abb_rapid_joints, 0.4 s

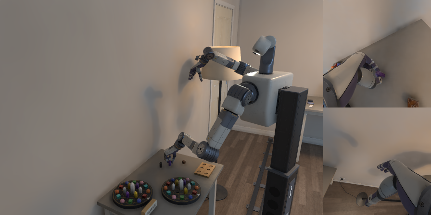R joints 98 23 -70 91 -116 97 -119, 605 -54 572, 0 0 -100, 100 0 0, 96, tips 15 -12 123, 21 106 124, 4 106 125, -13 107 122, -28 104 102. L joints 11 26 -31 85 -7 -68 72, 528 294 33, 0 0 -100, -79 -61 0, 5, tips 15 -32 124, 16 -60 125, 7 -44 71, -10 -40 63, -21 -39 57. Torso joints 847. Camera -529 1269 886, 72 -62 -30, -66 -75 -2
T_ROB_R: MoveAbsJ [98.2,22.9,-70.0,90.8,-116.5,97.4,-118.6], vmax, fine, tool0;
T_ROB_R: g_MoveTo 96.0;
T_ROB_R: Set_thumb [15.0,-12.0,123.1];
T_ROB_R: Set_index [21.1,105.6,124.2];
T_ROB_R: Set_middle [4.0,106.3,125.3];
T_ROB_R: Set_ring [-12.5,106.7,121.6];
T_ROB_R: Set_little [-28.1,104.4,102.2];
T_ROB_L: MoveAbsJ [11.3,26.3,-31.0,85.0,-6.8,-67.8,72.2], vmax, fine, tool0;
T_ROB_L: g_MoveTo 5.0;
T_ROB_L: Set_thumb [15.3,-32.3,123.6];
T_ROB_L: Set_index [15.8,-60.4,124.6];
T_ROB_L: Set_middle [6.7,-44.1,71.4];
T_ROB_L: Set_ring [-9.8,-40.4,63.4];
T_ROB_L: Set_little [-21.2,-39.1,56.8];
Set_torso [847.2];

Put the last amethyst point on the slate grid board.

T_ROB_R: MoveAbsJ [98.2,23.0,-70.0,90.8,-116.5,97.4,-118.5], vmax, fine, tool0;
T_ROB_L: MoveAbsJ [11.2,27.8,-30.0,90.3,-5.1,-72.2,70.7], vmax, fine, tool0;
T_ROB_L: g_MoveTo 0.0;
T_ROB_L: Set_thumb [16.2,-44.2,120.0];
T_ROB_L: Set_index [17.6,-49.1,121.0];
T_ROB_L: Set_middle [6.7,-44.2,67.1];
T_ROB_L: Set_ring [-9.8,-40.4,59.8];
T_ROB_L: Set_little [-20.5,-39.7,54.0];
